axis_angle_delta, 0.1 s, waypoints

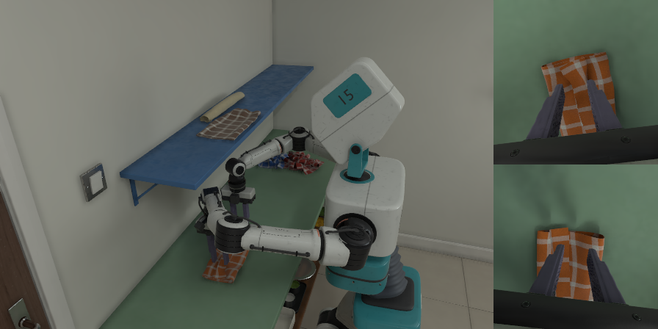R 515 -131 65, -4 0 -100, -100 1 4, 37. L 507 95 66, -5 0 -100, 100 -1 -5, 37. Base. Camera -14 1103 999, 33 -83 -44, -93 -35 -4

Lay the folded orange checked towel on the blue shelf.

right position: -4.2 0.4 -1.0; rotation: 0.04 -1.00 0.00 5.7
left position: -4.2 -1.0 -1.1; rotation: -0.03 -1.00 -0.01 3.6
base: 0.0 0.0 0.0
